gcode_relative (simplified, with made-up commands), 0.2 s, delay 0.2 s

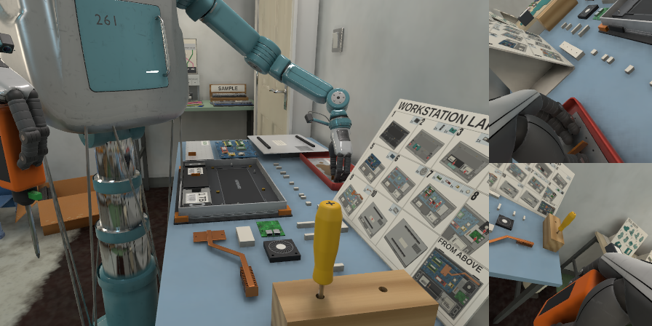R 336 -295 227, 2 0 -100, 97 26 2, 36, tips 15 19 124, 20 70 125, 4 71 125. L 423 464 20, -10 6 -99, -75 65 12, 25, tips 15 -28 124, 23 -70 124, 7 -65 124. Base. Camera 832 -413 348, -63 72 -30, 75 66 0

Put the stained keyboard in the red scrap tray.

T1 G91 G1 X0.0 Y0.0 Z0.0 A0.0 B0.0 C0.0 S21.0
T2 G91 G1 X0.2 Y0.1 Z13.1 A0.0 B0.0 C0.0 S27.9
T2 M100 (index) 0.8 2.4 0.8
T2 M100 (middle) 0.0 -1.3 1.2
